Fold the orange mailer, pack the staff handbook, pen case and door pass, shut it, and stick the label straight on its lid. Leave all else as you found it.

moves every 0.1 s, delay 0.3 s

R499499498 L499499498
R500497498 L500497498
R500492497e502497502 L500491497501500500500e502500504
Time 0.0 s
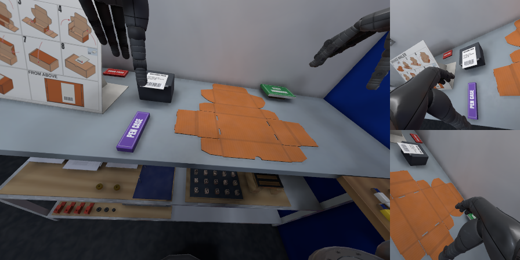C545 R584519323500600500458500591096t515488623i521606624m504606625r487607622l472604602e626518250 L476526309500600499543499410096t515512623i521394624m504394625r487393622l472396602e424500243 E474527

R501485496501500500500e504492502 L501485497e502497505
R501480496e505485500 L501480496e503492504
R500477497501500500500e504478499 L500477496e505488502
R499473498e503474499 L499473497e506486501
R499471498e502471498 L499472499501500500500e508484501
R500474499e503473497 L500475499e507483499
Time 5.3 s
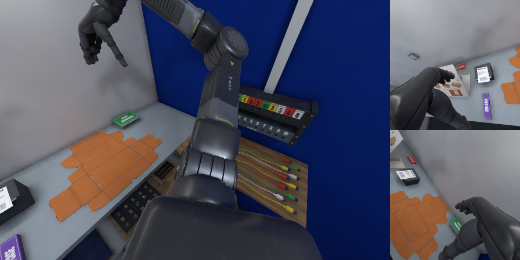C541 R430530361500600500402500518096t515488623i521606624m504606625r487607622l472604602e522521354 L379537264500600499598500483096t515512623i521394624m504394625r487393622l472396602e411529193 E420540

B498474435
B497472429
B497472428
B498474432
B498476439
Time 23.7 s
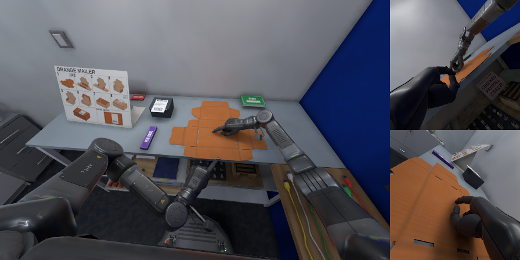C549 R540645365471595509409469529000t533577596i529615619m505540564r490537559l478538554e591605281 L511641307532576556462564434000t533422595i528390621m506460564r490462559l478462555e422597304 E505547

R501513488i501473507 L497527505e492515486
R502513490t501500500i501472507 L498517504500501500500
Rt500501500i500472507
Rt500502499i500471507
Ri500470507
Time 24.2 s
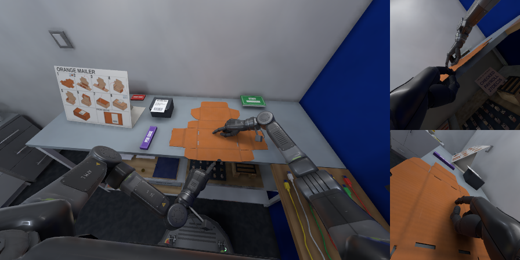C549 R540645362471595509410469529000t533576596i529614620m505540564r490537559l478538554e592606279 L510653309532576556462564434000t533422595i528390621m506460564r490462559l478462555e419603299 E505547

hold
Ri500470506 L501500501
Ri500469506 L504501504500499500500
L507501507
Ri499469506 L505500508
Ri499469506 L502497507500501500500
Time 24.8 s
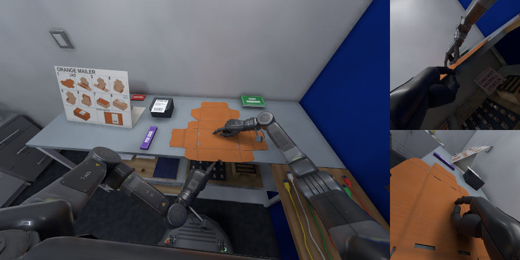C549 R540645362470595510410469529000t533578595i529612620m505540564r490537559l478538554e592606279 L510654310532577556462564434000t533422595i528390621m506460564r490462559l478462555e420603299 E505547

Ri499468506 L500492505500502500500
L499486504500502500500
L499480504497502502500e494484509
L499477505494502504500e494479512
Ri499467505 L499475509492502505500i500495498e493474514
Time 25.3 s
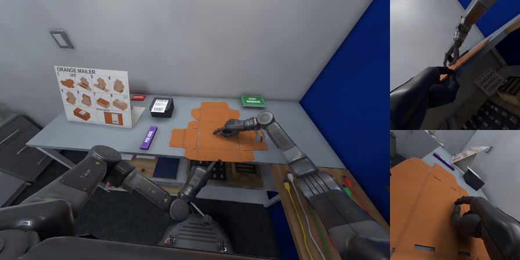C549 R540645362470595510410469529000t533578595i529611621m505540564r490537559l478538554e592606279 L512651313533577555461564434000t533422595i529392622m506460564r490462559l478462555e419601300 E505547

L499475513491502505500i500494498e492472513
L499474518491502505500i499493498e492468513
Ri499468505 L499476522491501506500i498492497e493466513
L500479525491501506500i498491497e495465512
L500483528490501506500i497491497e496465510
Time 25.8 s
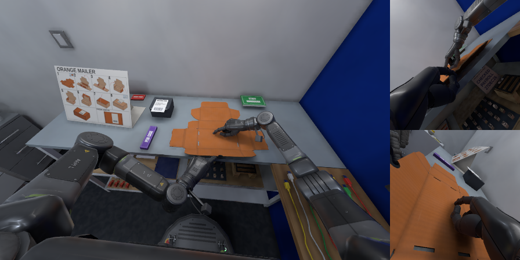C549 R540644362470595510410469529000t533578595i529610621m505540564r490537559l478538554e592606279 L511640316528586542453551428000t533422595i530397623m506460564r490462559l478462555e415588307 E505547

L500487530490501507500i498490496e498465509
L501490531490501507500i498490496e500468508
Ri499469505 L501495530491501507500e503472507
L501499527491501506500e505475506
Ri499470506 L501501523491501507500
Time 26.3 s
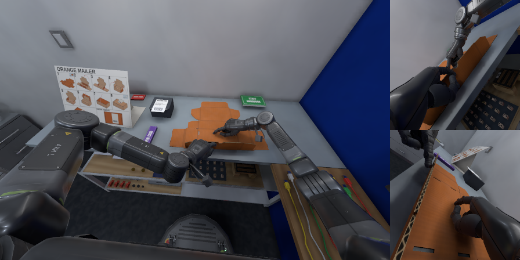C549 R540644362470595510410469529000t533578595i529610621m505540564r490537559l478538554e592606279 L510632328518595526445532423000t533422595i529391622m506460564r490462559l478462555e414570312 E505547

L501502519491501507500
L501499513491501507500
L499495505491501506500i499495498
L491491494494500504500
L480489483i499495498
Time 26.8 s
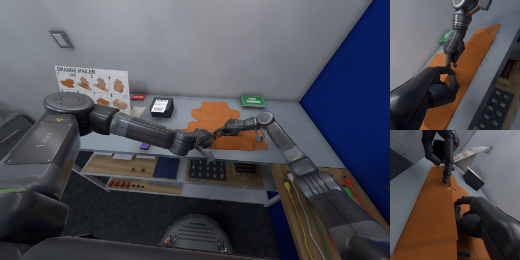C549 R540644362470595510410469529000t533578595i529610621m505540564r490537559l478538554e592606279 L510632337508599511440513421000t533422595i528389621m506460564r490462559l478462555e417559315 E505547

L467493472e470493488
R503515494 L458499468i498501500
L454507472i499502501
Ri499469505 L454513480
Ri499469505 L456516487500500500500i500503501e459508471
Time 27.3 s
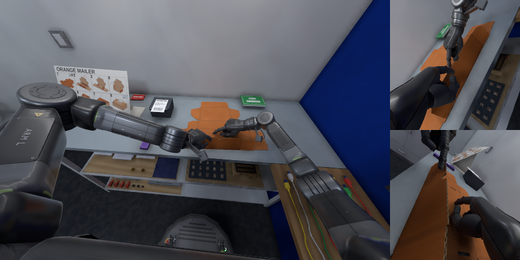C549 R540644362470595510410468529000t533578595i529611621m505540564r490537559l478538554e592606279 L498628327505600506439508421000t533422595i528384619m506460564r490462559l478462555e406553310 E505547

L461514495501501500500i501504501
Ri499469505 L473506509500503501500i501504501
L485497523498505502500i501502501
L496490531497507502500
Ri499470505 L502489533497507503500
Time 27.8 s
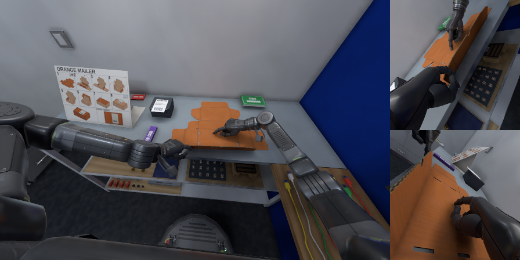C549 R540644362470595510410468529000t533578595i529609622m505540564r490537559l478538554e593606279 L478634322505600506438508422000t533422595i528389621m506460564r490462559l478462555e388556297 E505547

L509490532498507503500e517482513
L515492529498507502500
Ri500471505 L521495523498507502500
L524498517499507502500i499498499e528491518
L527501510498507504500i500497499e527499517
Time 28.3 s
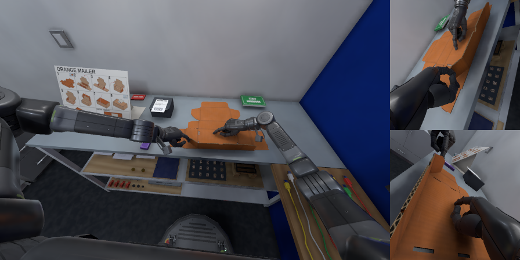C549 R540644362470595510410468529000t533578595i529609622m505540564r490537559l478538554e593606279 L479630338502600501428502430000t533422595i529392622m506460564r490462559l478462555e393546301 E505547

L527504503496507505500i500497499
L526505496495504506500
L524505490494501507500
L522504485494500507500
L519504483496500506500
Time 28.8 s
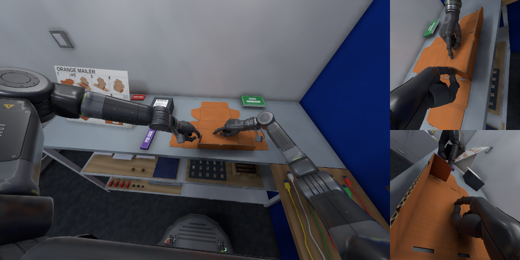C549 R540644362470595510410468529000t533578595i529609621m505540564r490537559l478538554e593606279 L491631342495600496421493439000t533422595i528390621m506460564r490462559l478462555e408543310 E505547

Ri499471505 L511502488498500504500i501499500
L503500496
L491498510501500498500i501500500
Ri499471505 L481497519502500496500i501499499e482498493
L468497519504500494500i501499499
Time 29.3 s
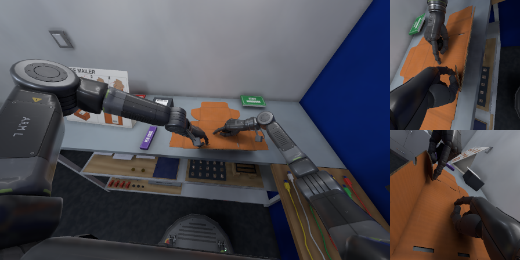C549 R540644362470595510410468529000t533578595i529610621m505540564r490537559l478538554e592606279 L498632336486598490422483440000t533422595i528389621m506460564r490462559l478462555e418542314 E505547

Re500500500 L462496515506500492500i500501500e454510480
Ri499471505 L459498516507500491500i500502501e451518476
L461500521507500492500e461517478
L467503527505501494500e473515483
L474504532504501496500e486514491
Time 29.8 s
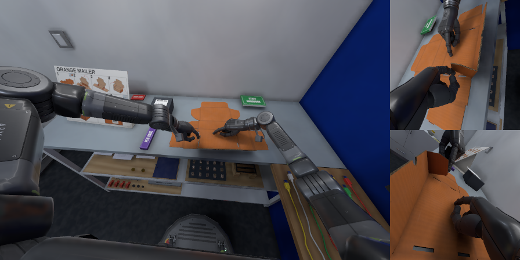C549 R540644362470595510410468529000t533578595i529610621m505540564r490537559l478538554e592606279 L483631345498600498421497439000t533422595i529389621m506460564r490462559l478462555e400545306 E505547

L482506537503502497500
Ri499472505 L488509540
L493510543501502499500
L496511540
L498508525
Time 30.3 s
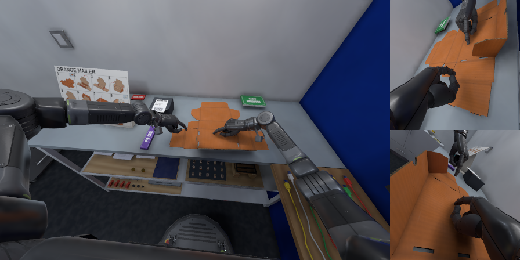C549 R540644362470595510410468529000t533578595i529610621m505540564r490537559l478538554e593606279 L470634362505600504420507441000t533422595i529390621m506460564r490462559l478462555e394553303 E505547

hold
hold
hold
hold
hold
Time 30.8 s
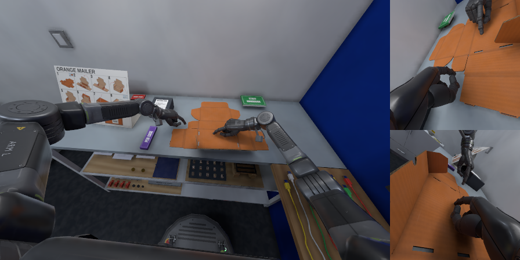C549 R540644362470595510410468529000t533578595i529610621m505540564r490537559l478538554e593606279 L469637373506600504419507442000t533422595i529390621m506460564r490462559l478462555e398561305 E505547

hold
L502500499
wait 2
Ri498473505
hold
L501502499
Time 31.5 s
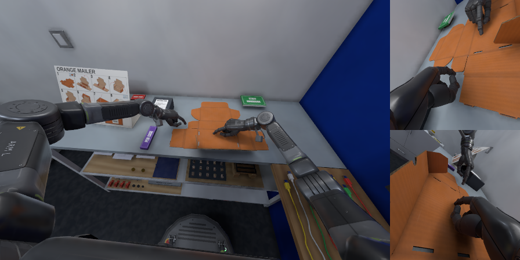C549 R540644362470595510410468529000t533578595i529610621m505540564r490537559l478538554e593606279 L469637373506600504419507442000t533422595i529390621m506460564r490462559l478462555e399560305 E505547

L502507499
L503510499
L504509499
Ri499473505 L505505500
L506502500
L507502499e506496504
L507502499
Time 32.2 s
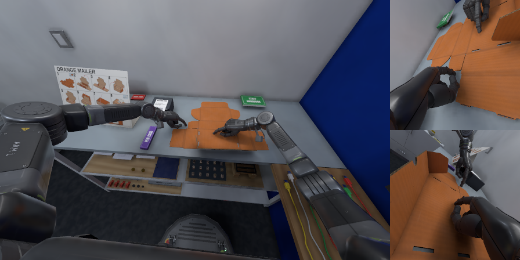C549 R540644362470595510410468529000t533578595i528610621m505540564r490537559l478538554e593606279 L470641373506600504419508442000t533422595i529390621m506460564r490462559l478462555e400562306 E505547

L507501499
L505501499
L504500499501501499500i502497498
L503499498503501495500i503496498
Ri500473505 L503499498506501491500i503495498
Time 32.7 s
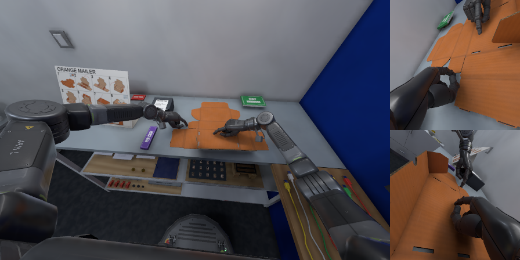C549 R540644362470595510410468529000t533578595i528609621m505540564r490537559l478538554e593606279 L473641373507600505419508442000t533422595i527393623m506460564r490462559l478462555e401561307 E505547

L503499498509500488500
L504498499510500487500i504494498
Ri499474505 L506497499510501487500i504493497
L508495500510501487500i504492497
L511494500509501488500i504490496
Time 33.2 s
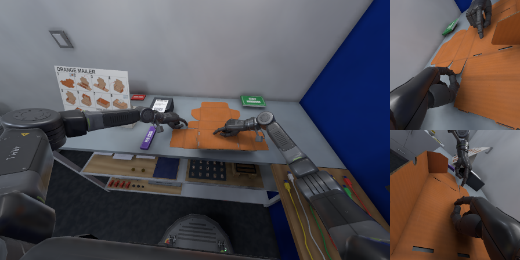C549 R540644362470595510410468529000t533578595i529609621m505540564r490537559l478538554e593606279 L473641373520597514422525443000t533422595i527395623m506460564r490462559l478462555e395570301 E505547

L513492500506500492500i505490496
L517491499503500496500
L522491499499501501500
L524492498495501506500i501496498
Ri499475505 L526492498493501510500i500499500e524440535
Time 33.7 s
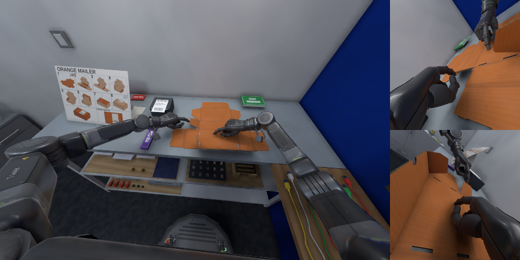C549 R540644362470595510410468529000t533578595i529609621m505540564r490537559l478538554e593606279 L477637374538588527429547448000t533422595i531387620m506460564r490462559l478462555e392583295 E505547

L526494499491501513500i499503502e537432537
L526494500490500515500i498505503e545438532
L523495501489500517500i498507504e543456523
L521498501488499517500i497508504e538478516
L520502500488499516500i497509505
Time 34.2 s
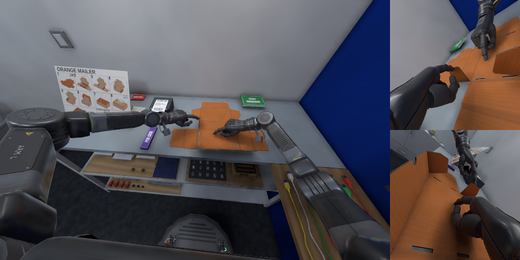C549 R540644362470595510410468529000t533578595i529609621m505540564r490537559l478538554e593606279 L489633372527594518423533445000t533422595i533378615m506460564r490462559l478462555e406556310 E505547

L518504501489499515500i496510505
L516505501490500514500i498509504
L512505501492500512500i498507503
Ri498475506 L508503500494500508500i499507502
L502497500497500505500
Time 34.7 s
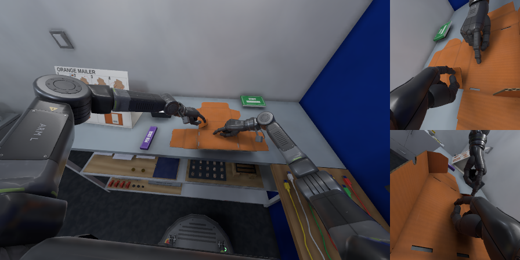C549 R540644362470595509410468529000t533578595i529610621m505540564r490537559l478538554e592606279 L498633372500600500419500441000t533422595i529388621m506460564r490462559l478462555e424551317 E505547

L493488500500500501500i500504501
L483480500502500497500i500501500
L470480498504500494500
L461486495505500493500i501496499e453492485
L453495491505500492500i501494498e448496480
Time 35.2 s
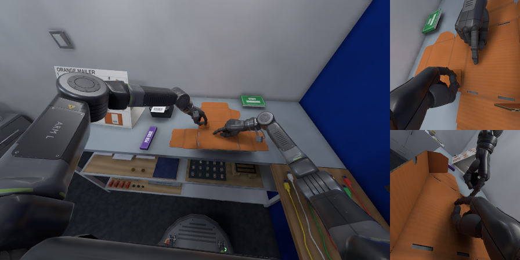C549 R540645362470595509410468528000t533578595i529611621m505540564r490537559l478538554e592606279 L498631371490599493420488442000t533422595i528396623m506460564r490462559l478462555e425549317 E505547

L450503486505500493500
L453509479503500495500
L459510473
Ri498474505 L463510470500500499500
L464509470501500499500e463509470
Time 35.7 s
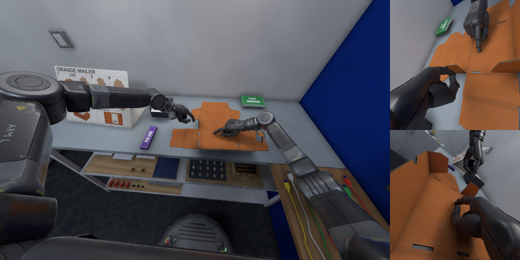C549 R540644362470595509410468528000t533578595i529611621m505540564r490537559l478538554e592606279 L477628367502600502419503441000t533422595i528391622m506460564r490462559l478462555e400547306 E505547

L463510470
Ri498474505 L463511470500500499500
L466513470e469513464
L471513472500500499500e474515466
Ri499475505 L483508483e484511477
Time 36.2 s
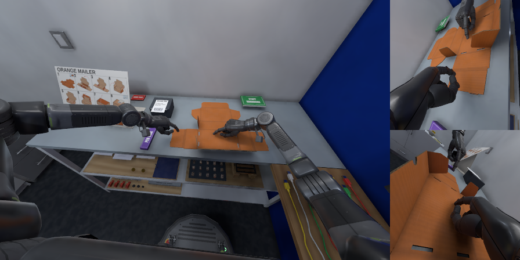C549 R540645362470595510409468528000t533578595i528609621m505540564r490537559l478538554e592606279 L457634352505600504419506441000t533422595i528391621m506460564r490462559l478462555e381552290 E505547

L495502495e495503492
hold
hold
Ri499475505
hold
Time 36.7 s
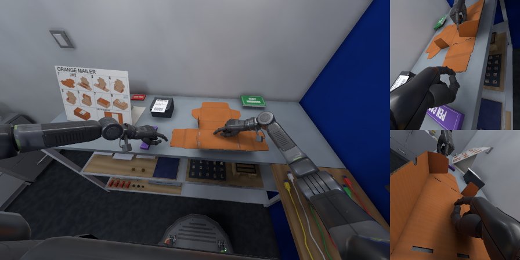C549 R540644362470595510409469528000t533578595i528609621m505540564r490537559l478538554e593606279 L447638343506600504419508442000t533422595i528391621m506460564r490462559l478462555e374555281 E505547

hold
Ri499476505 L500500502
hold
hold
Ri500476505
Le499506498
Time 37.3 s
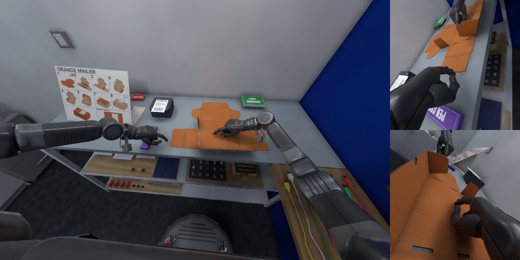C549 R540644362470595510410468528000t533578595i528609621m505540564r490537559l478538554e593606279 L447638343506600504419507441000t533422595i528391621m506460564r490462559l478462555e374555281 E505547

Le498512496
L501500500500500501500e496515493
Le497517493
L501499501e497517492
Le498516493
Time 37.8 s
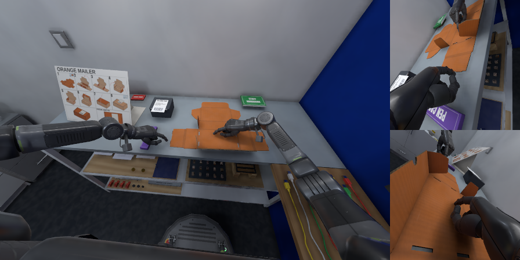C549 R540644362470595510410468529000t533578595i529610621m505540564r490537559l478538554e593606279 L447637343506600504419507442000t533422595i528391621m506460564r490462559l478462555e373559279 E505547

Le498516493
Le499517493
Le499517493
Le500517493
Ri499477505 Le500517493
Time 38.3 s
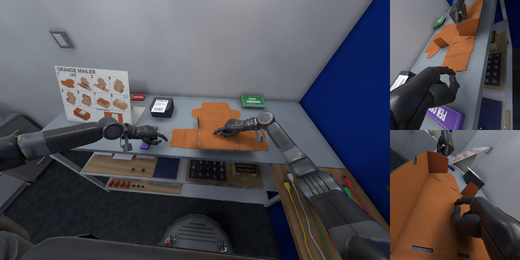C549 R540644362470595510410468529000t533578595i529610621m505540564r490537559l478538554e593606279 L447637343506600504419507442000t533422595i528391621m506460564r490462559l478462555e372568276 E505547

L501499501e501517493
Le502518494
Le502518493
Le503519493
Le504520493
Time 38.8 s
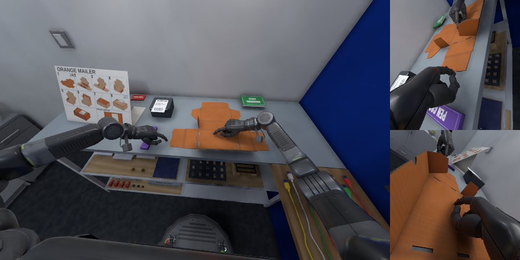C549 R540644362470595510410468529000t533578595i529610621m505540564r490537559l478538554e593606279 L447638343506600504419507442000t533422595i528391621m506460564r490462559l478462555e373577273 E505547

L500500501e505521493
L501502501e506521494
L501507502500501501500e506517496
L503510502e506513499
L503509502500501500500
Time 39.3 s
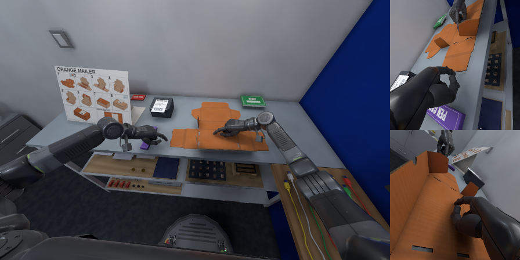C549 R540644362470595510410468529000t533578595i529610621m505540564r490537559l478538554e593606279 L447637343506600504419507442000t533422595i528391621m506460564r490462559l478462555e375587269 E505547

L504507501
L505504501
L507502500
L508502500
L508501500i501500500
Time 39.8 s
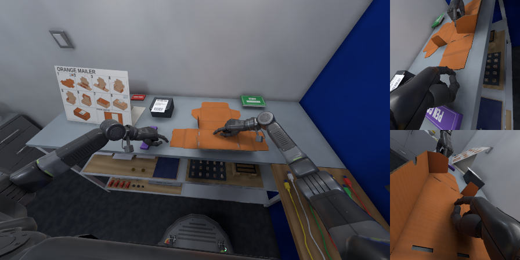C549 R540644362470595510410468529000t533578595i529610621m505540564r490537559l478538554e593606279 L448641344506600504418508443000t533422595i528391621m506460564r490462559l478462555e377591269 E505547

L505500500
L503499499500500500500
L502498499502500498500i502497499
L502497499504501495500i503497499
L503496500506501491500
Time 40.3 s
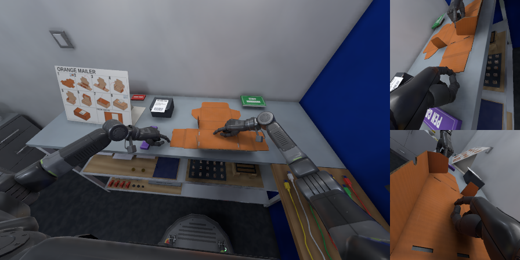C549 R540644362470595510410469529000t533578595i529610621m505540564r490537559l478538554e593606279 L450641344507600505418508443000t533422595i527392622m506460564r490462559l478462555e378592270 E505547

L504496499507501489500i503496499
L505495499509501487500i503494498
L508494499510501486500i504493498
L511492500510500486500i504493498
L515491500509500486500
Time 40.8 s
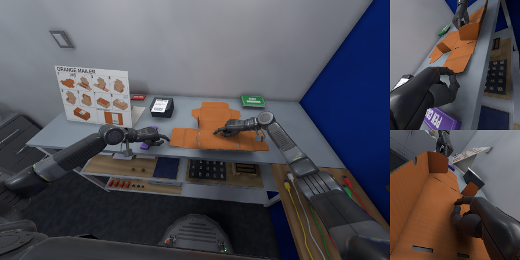C549 R540644362470595510410468529000t533578595i529610621m505540564r490537559l478538554e593606279 L451639344520597514421524444000t533422595i527394623m506460564r490462559l478462555e375591263 E505547

L519491501509501487500i504497498
L521491502508501489500i502499499
L524489501506500492500i501498498
L529487500504500494500i501496498
L533485500i500496498
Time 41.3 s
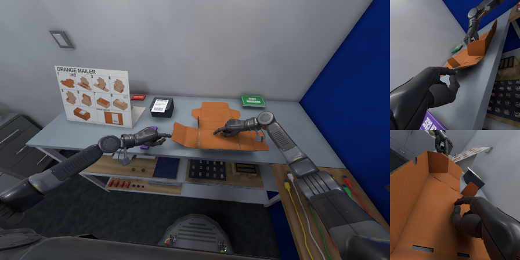C549 R540644362470595510410468529000t533578595i529610621m505540564r490537559l478538554e593606279 L458635344542586529430552451000t533422595i531390622m506460564r490462559l478462555e376598257 E505547

L537485499501500499500i500497498
L539487499i499499499
L541490498
L539494499i500498499
L535497499
